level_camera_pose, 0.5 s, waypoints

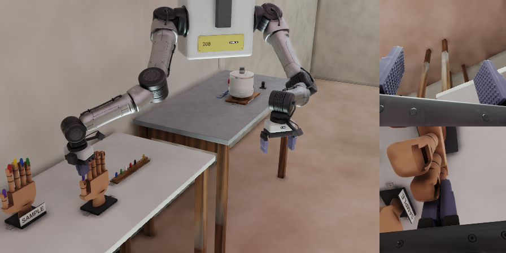R -378 750 1409, 9 99 15, 87 0 -49, 1. L 317 668 1436, 0 100 0, -96 0 -27, 94. Camera 1719, 0 38 93, 100 0 0
R405688602509599515587500451001 L579667609500600500404500473094

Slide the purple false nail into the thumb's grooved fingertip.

R405691603507599510587499451000
